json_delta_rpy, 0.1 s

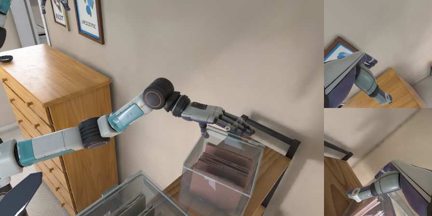R 511 -733 1651, 11 -58 -81, 42 -71 57, 93, tips 63 -7 114, 21 70 123, 4 131 113, -15 128 107, -33 112 90. L 496 196 1841, 1 0 -100, -100 0 -1, 93, tips 15 10 122, 21 -103 119, 4 -105 123, -13 -106 119, -28 -101 98. Camera 40 -934 2066, 61 57 -56, 70 -71 5

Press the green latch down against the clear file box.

{"right": {"index": {"index_x": 0.0, "index_y": 1.7, "index_z": -0.5}}}
